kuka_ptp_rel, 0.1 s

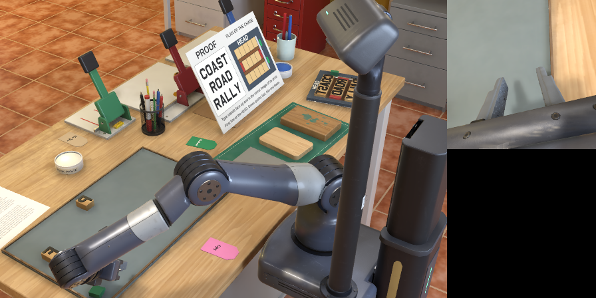R joints -59 74 35 -35 107 136, 437 395 62, 19 -74 -65, -97 -25 0, 43. Torso joints 445. Base. Camera -413 1185 1189, 45 -68 -57, -83 -55 0

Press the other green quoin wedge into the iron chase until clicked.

PTP_REL {A1 0.02, A2 -0.09, A3 0.14, A4 0.01, A5 -0.07, A6 0.02}
SET_base({forward 0.0, left 19.8, turn_left -0.07})
